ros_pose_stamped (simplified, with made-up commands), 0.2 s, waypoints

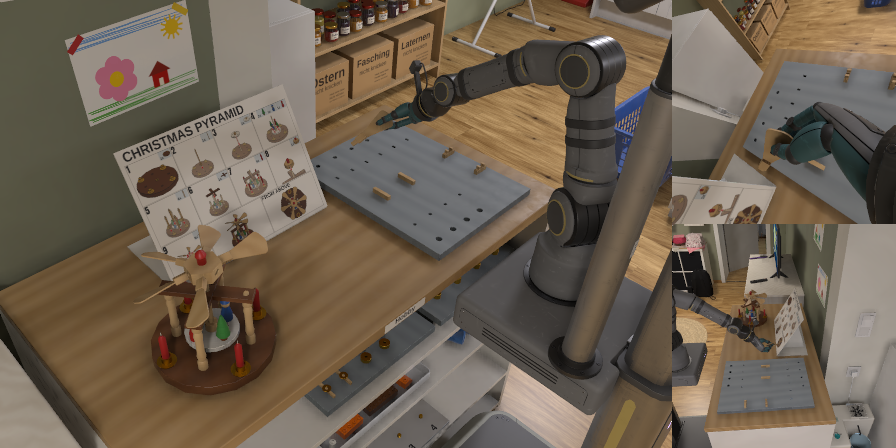R 567 -19 196, 70 57 -43, 23 -75 -62, 0, tips 13 34 104, 20 43 105, 4 44 105. Base. Camera -309 976 971, 56 -54 -63, -69 -72 1
pose: {position: {x: 0.5672, y: -0.0189, z: 0.1957}, orientation: {x: -0.846, y: 0.029, z: -0.401, w: 0.351}}
gripper: {position: 0.0000}
thumb: {thumb_x: 0.0128, thumb_y: 0.0336, thumb_z: 0.1041}
index: {index_x: 0.0201, index_y: 0.0434, index_z: 0.1051}
middle: {middle_x: 0.0044, middle_y: 0.0440, middle_z: 0.1046}
base: {forward: 0.0000, left: 0.0000, turn_left: 0.000}

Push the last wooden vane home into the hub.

pose: {position: {x: 0.5495, y: 0.0560, z: 0.1944}, orientation: {x: -0.783, y: 0.068, z: -0.468, w: 0.404}}
thumb: {thumb_x: 0.0148, thumb_y: 0.0476, thumb_z: 0.0988}
index: {index_x: 0.0182, index_y: 0.0366, index_z: 0.1022}
middle: {middle_x: 0.0051, middle_y: 0.0377, middle_z: 0.1019}
base: {forward: 0.0000, left: -0.0001, turn_left: 0.000}
